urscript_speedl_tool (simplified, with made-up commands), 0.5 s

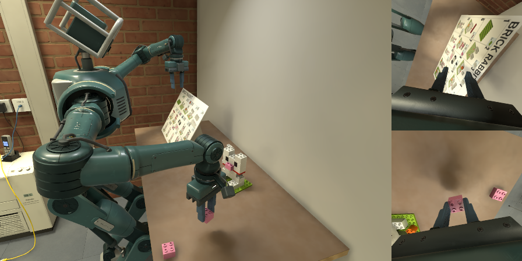R 31 454 464, 0 100 0, -70 0 -72, 30. L -95 210 1089, 0 100 0, 83 0 56, 40. Base. Camera 1287, 0 39 92, 100 0 0

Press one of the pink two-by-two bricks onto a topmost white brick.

right: speedl(in_tool([-0.044, -0.185, -0.108, 0.00, 0.01, 0.14]), a=5)
right: rq_move(208)
left: speedl(in_tool([0.000, 0.000, 0.000, 0.00, 0.00, 0.00]), a=5)
left: rq_move(161)
set_base([0.000, 0.000, 0.000])
